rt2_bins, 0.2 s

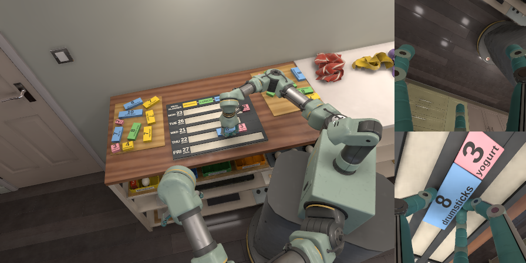R 484 -201 33, 0 -2 -100, -58 81 -1, 30, tips 0 -48 147, 9 7 146, -8 7 145. L 424 336 289, 0 0 -100, 0 -100 0, 142, tips 0 82 147, 71 -41 147, -71 -41 147. Base. Camera 236 520 1041, 32 -53 -79, -91 -40 -10

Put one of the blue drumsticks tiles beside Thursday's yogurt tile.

0 127 127 128 128 128 128 228 128 128 128 128 128 128 128 128 128 128 128 128 128 128 128 0 128 128 128 128 128 128 128 128 128 128 128 128
